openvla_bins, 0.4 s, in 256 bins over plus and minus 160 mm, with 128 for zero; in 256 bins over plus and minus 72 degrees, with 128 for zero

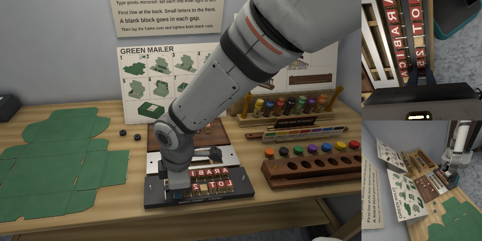R -7 187 529, 1 77 63, 11 63 -77, 18. Base. Camera 521, -1 -77 -63

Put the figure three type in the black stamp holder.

128 128 128 128 128 128 76 128 128 128
